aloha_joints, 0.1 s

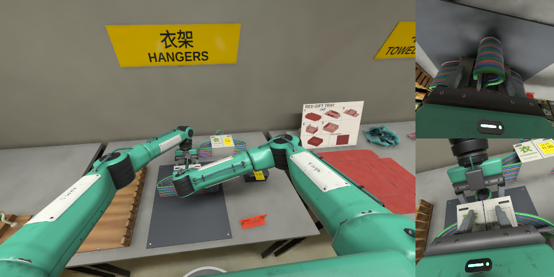R joints 71 10 -109 99 17 -83 107, 591 45 114, 76 -1 -65, -1 -100 0, 50. L joints 67 3 -86 39 90 -98 37, 630 49 59, -50 0 -87, 0 -100 0, 94. Torso joints 755. Base. Camera 140 -9 743, 73 -8 -68, -11 -99 0
[1.165, 0.054, -1.496, 0.689, 1.579, -1.711, 0.643, 0.85, 1.236, 0.183, -1.894, 1.730, 0.298, -1.449, 1.875, 0.45, 0.755, 0.000, 0.000, 0.000]

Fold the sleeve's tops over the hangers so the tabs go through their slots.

[1.167, 0.049, -1.497, 0.682, 1.578, -1.715, 0.632, 0.85, 1.228, 0.182, -1.896, 1.719, 0.291, -1.440, 1.876, 0.45, 0.755, 0.000, 0.000, 0.000]
